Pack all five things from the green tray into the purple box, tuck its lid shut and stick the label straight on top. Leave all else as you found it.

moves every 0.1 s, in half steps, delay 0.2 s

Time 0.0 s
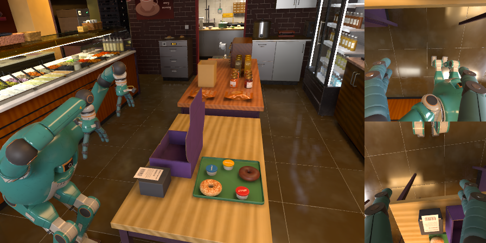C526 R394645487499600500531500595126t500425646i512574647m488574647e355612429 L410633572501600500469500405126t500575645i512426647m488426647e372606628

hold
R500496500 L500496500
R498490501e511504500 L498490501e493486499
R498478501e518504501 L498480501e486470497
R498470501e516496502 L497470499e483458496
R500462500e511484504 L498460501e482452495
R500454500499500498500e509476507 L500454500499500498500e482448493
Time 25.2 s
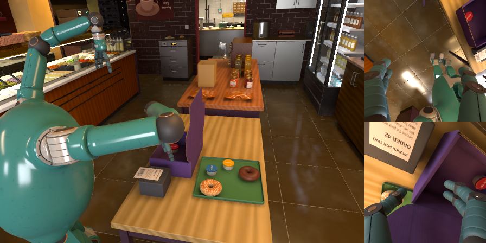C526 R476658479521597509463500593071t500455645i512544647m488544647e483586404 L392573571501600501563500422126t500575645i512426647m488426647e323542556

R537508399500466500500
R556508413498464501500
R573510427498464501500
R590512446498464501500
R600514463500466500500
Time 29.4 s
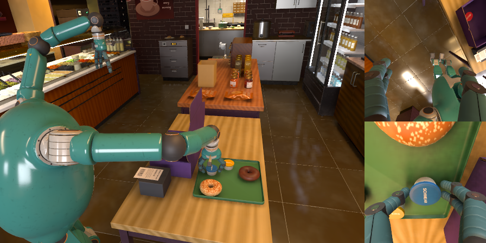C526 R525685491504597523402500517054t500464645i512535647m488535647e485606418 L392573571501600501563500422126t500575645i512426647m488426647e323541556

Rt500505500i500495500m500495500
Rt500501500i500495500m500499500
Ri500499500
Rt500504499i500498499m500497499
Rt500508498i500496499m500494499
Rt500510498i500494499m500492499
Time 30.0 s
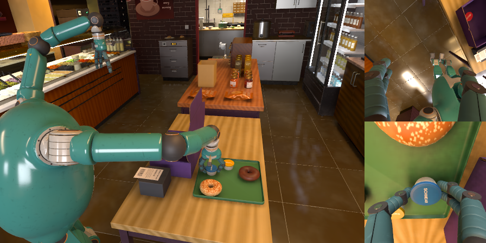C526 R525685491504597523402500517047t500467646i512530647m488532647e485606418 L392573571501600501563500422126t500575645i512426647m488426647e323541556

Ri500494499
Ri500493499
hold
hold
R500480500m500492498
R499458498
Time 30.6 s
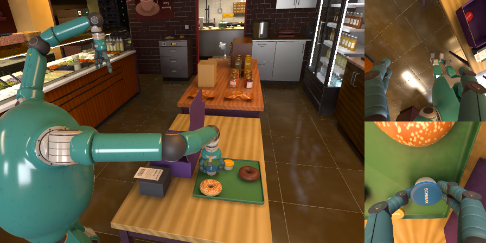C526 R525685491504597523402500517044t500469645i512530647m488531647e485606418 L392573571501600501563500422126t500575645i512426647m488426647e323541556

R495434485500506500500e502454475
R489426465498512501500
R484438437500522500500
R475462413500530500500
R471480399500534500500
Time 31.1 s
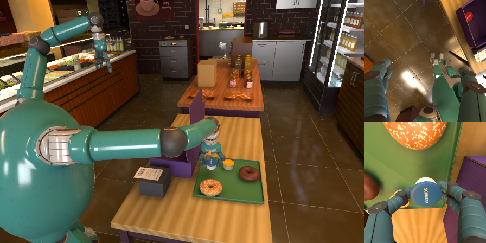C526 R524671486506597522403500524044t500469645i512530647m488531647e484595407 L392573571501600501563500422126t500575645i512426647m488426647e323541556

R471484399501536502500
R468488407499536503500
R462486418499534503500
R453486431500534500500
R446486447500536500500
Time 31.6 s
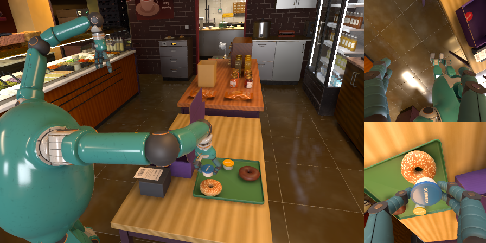C526 R515665459513597519417500556044t500469645i512530647m488531647e477587383 L392573571501600501563500422126t500575645i512426647m488426647e324541556

R437484466501536502500
R427484484499536503500
R419482505498534501500e493482494
R414482522500534500500
R415482539501536502500
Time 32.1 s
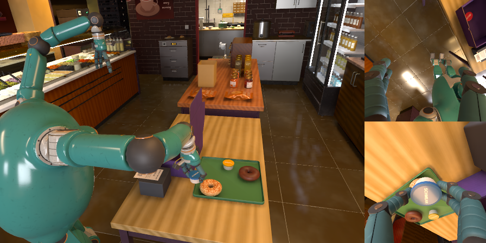C526 R497661451518597513439500579044t500469645i512530647m488531647e471582373 L392573571501600501563500422126t500575645i512426647m488426647e324542556

R420484552501538502500
R432488564500538500500
R445488574500536500500
R458490584501536502500e534504609
R467490590501536502500
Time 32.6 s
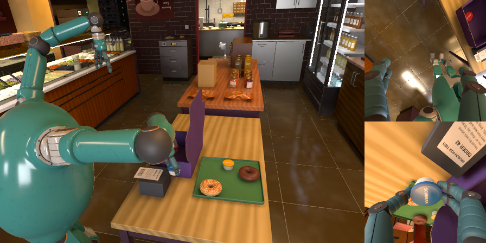C526 R479657463522597508465500594044t500469645i512530647m488531647e479583390 L392573571501600501563500422126t500575645i512426647m488426647e324542556

R477492597501536502500
R482494604500536500500
R486494609500536500500
R488494608502536499500
R489502605502536499500e479508614
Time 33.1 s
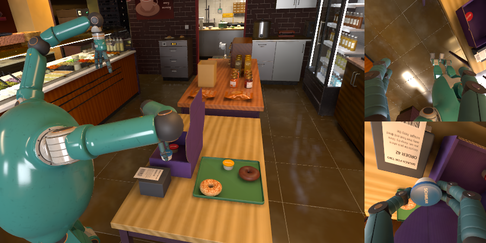C526 R471655488522597500498501600044t500469645i512530647m488531647e483585423 L392573571501600501563500422126t500575645i512426647m488426647e323541556

R489518596502532499500e474514605
R492554567502522499500e482532573
R496588532502512499500
R502600510
R501592502
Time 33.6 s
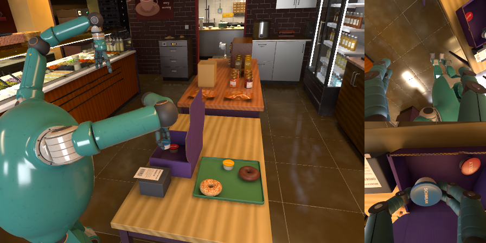C526 R469663511522597494525500597044t500469645i512530647m488531647e478592446 L392573571501600501563500422126t500575645i512426647m488426647e324542556

R500574500
R500554500
R500536500
R499528498
R502514499
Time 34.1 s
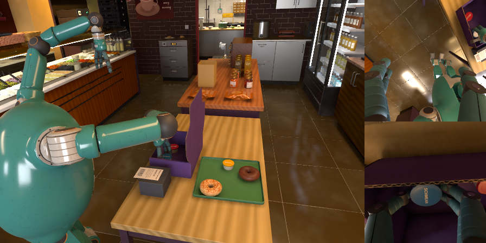C526 R469683512522597494526500596044t500469645i512530647m488531647e478603448 L392573571501600501563500422126t500575645i512426647m488426647e323542556

hold
R500500500
hold
Rt500506499i500495499m500495499
Rt500502500i500498500m500498500
Rt500499500i500501500m500501500
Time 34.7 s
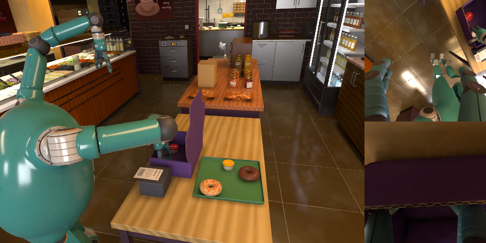C526 R469685512522597495526500597044t500469645i512530647m488531647e478604448 L392573571501600501563500422126t500575645i512426647m488426647e324542556

Rt500498500i500502500m500502500
Rt500497500i500504500m500503500
Rt500496500i500504500m500504500
Rt500492500i500508500m500507500
Ri500507500
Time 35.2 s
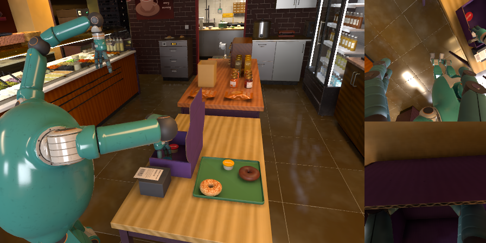C526 R469685512522597495526500597050t500466645i512532647m488534647e478604448 L392573571501600501563500422126t500575645i512426647m488426647e324542556

hold
hold
hold
hold
R500482500t500492500i500508500m500508500
R500458500t500483500i500517500m500517500e501470497
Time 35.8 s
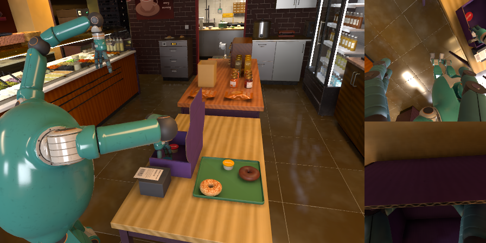C526 R469685512522597495526500597064t500459645i512540647m488540647e478604448 L392573571501600501563500422126t500575645i512426647m488426647e324542556

R500430500t500480500i500524500m500524500e502452495
R499412498t500481500
R500402489498498501500
R501404478498494501500
R504434444499488503500t500496500
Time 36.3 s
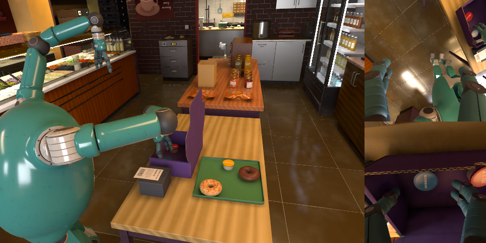C526 R469667511522597495525500597111t500436646i512564647m488564647e479593445 L392573571501600501563500422126t500575645i512426647m488426647e324541556

R507472412501480502500t500499500
R509494396501476502500e522482390
R509502391500476504500t500501500e514484387
R508506392500476504500
R508508394499474503500
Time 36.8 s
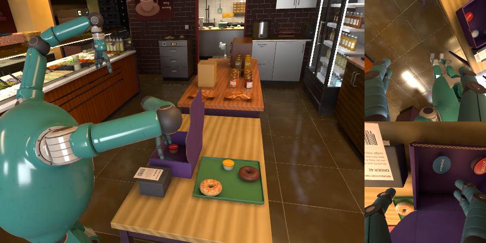C526 R471658489521598499508499600115t500433646i512565647m488565647e483586421 L392573571501600501563500422126t500575645i512426647m488426647e323541556

R514506396499474503500
R520506395499474503500
R530508398501474502500
R544510405500472500500
R562510416499472498500
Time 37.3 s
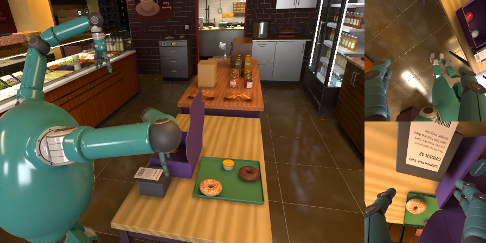C526 R474659464519598504486499599114t500433646i512565647m488565647e479583387 L392573571501600501563500422126t500575645i512426647m488426647e323542556

R578512429499472498500
R590512446501472497500
R597512462502472495500
R600514485502470490500
R596516506503470488500
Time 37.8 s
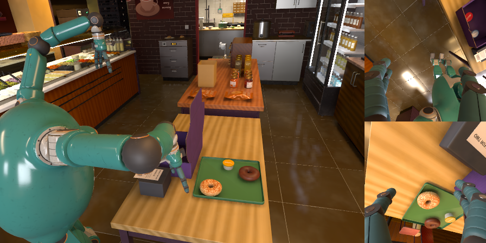C526 R494662445518598510461498592115t500433646i512565647m488565647e469581369 L392573571501600501563500422126t500575645i512426647m488426647e323542556

R577518536505470487500e524514529
R555516557505474487500e529514542
R533512556504480489500e524514535
R518504542505488491500e515508524
R504508520
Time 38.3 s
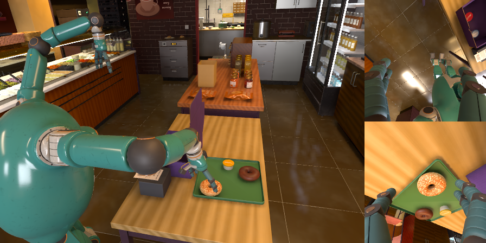C526 R515666453525595520438500578115t500433646i512565647m488565647e474585376 L392573571501600501563500422126t500575645i512426647m488426647e323541556

hold
R500498500
hold
R500502500t500499500i500502500m500502500
R507518506500498500500
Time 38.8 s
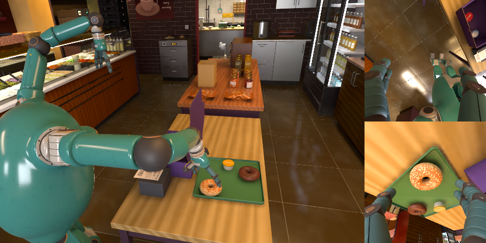C526 R516667456526594522436500577115t500433646i512565647m488565647e475586378 L392573571501600501563500422126t500575645i512426647m488426647e324542556

R514534511
R518550516
R519558518
R515554515
R510544509
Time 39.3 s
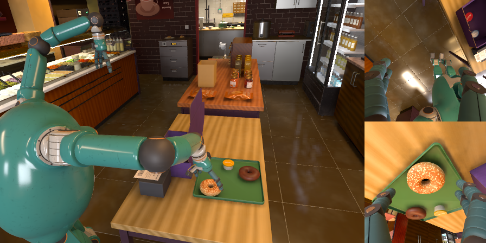C526 R519677459526594522435500576118t500432646i512567647m488567647e478591383 L392573571501600501563500422126t500575645i512426647m488426647e324542556

R506536504
R503530503
R502518504
hold
hold
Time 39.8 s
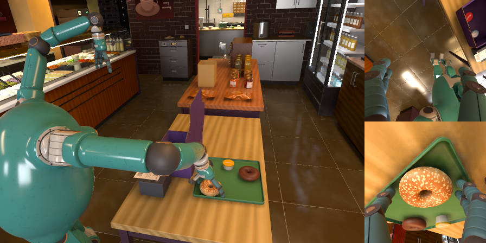C526 R521686461526594522435499576118t500432646i512567647m488567647e480596387 L392573571501600501563500422126t500575645i512426647m488426647e323542556

Rt500509500i500491500m500492500
Rt500513500i500488500m500489500
Ri500487501m500489500
Rt500506500i500488501m500491500
Rt500504500i500493501m500496500
Ri500493501m500497500
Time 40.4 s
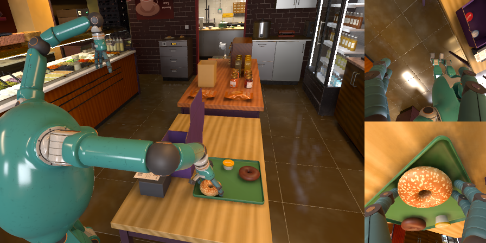C526 R521686461525594523435499576096t500445646i512560646m488555647e480596387 L392573571501600501563500422126t500575645i512426647m488426647e324542556

Rt500492500i500493501m500501500
hold
hold
Rt500505500i500497501m500498500
Rt500511500i500494501m500495500
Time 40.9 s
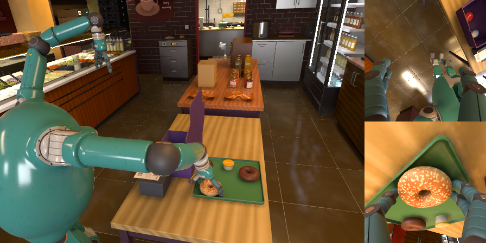C526 R521686461525594523435499576101t500438646i512558646m488555647e480596387 L392573571501600501563500422126t500575645i512426647m488426647e324542556

Rt500513500i500491501m500493500
Rt500509500
Ri500490501m500492500
Rt500507500m500491500
Rt500507500i500491501m500491500
Rt500508500i500491501m500491500
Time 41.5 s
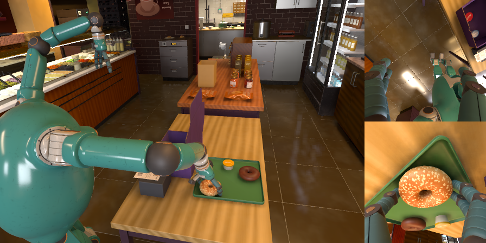C526 R521686461525594523435499576090t500447646i512556646m488553647e480596387 L392573571501600501563500422126t500575645i512426647m488426647e324542556

Ri500490501m500490500
Rt500508500
R502492495
R502474495
R498446494t500506500i500495500m500494500
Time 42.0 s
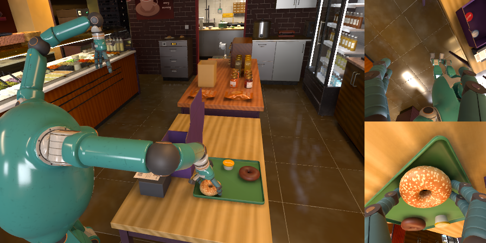C526 R521685461525594522435499576086t500448646i512552647m488550646e480596387 L392573571501600501563500422126t500575645i512426647m488426647e324542556

R491420484496502502500t500505500i500497500m500496500
R480420463494508507500t500503500i500499500m500498500
R465434439492514512500t500502500
R444454437489520514500t500501500i500501500m500499500
R421464458490524513500e475468467
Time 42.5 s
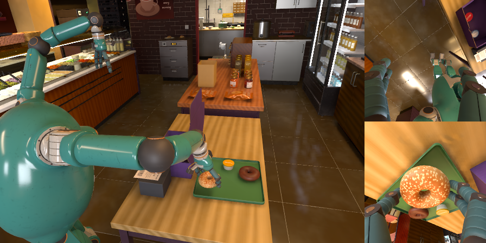C526 R515667451522596516441500581085t500448646i512551647m488549646e475587378 L392573571501600501563500422126t500575645i512426647m488426647e324542556

R404470489494524511500t500500501m500500501e484474483
R397474514497524508500i500499500
R400482535498524505500t500501500i500498500m500498500
R409484551499524503500t500499499i500499500m500502500
R425484569498526501500
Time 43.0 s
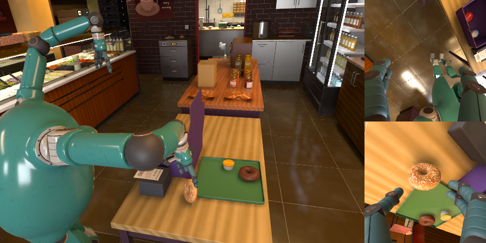C526 R492660451518598508459500591085t500448646i512551647m488549647e472581375 L392573571501600501563500422126t500575645i512426647m488426647e323541556

R449484588499526498500i500501500
R475488603501526497500e541506615
R497492608500526496500
R514494607500524496500
R522494606501522493500
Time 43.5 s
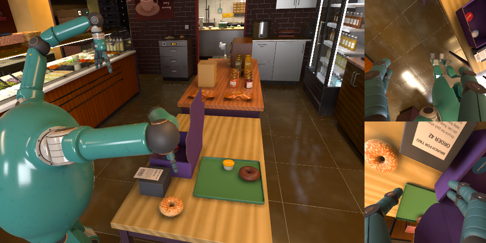C526 R481657477522598502483501599087t500447645i512551647m488551647e482583401 L392573571501600501563500422126t500575645i512426647m488426647e324542556

R524496605501520493500
R525496607501520493500
R525496607501520493500e484506609
R524496605501520493500e475506609
R526494606501520493500e468508608
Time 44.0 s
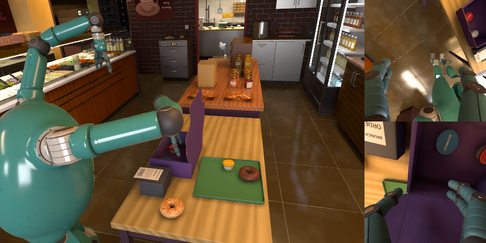C526 R488655505527596498503502600087t500447645i512551647m488551647e482587431 L392573571501600501563500422126t500575645i512426647m488426647e324542556

R526500604501520493500
R526502600501520493500
R526504595501518493500
R524524581501516493500
R520560552501510493500
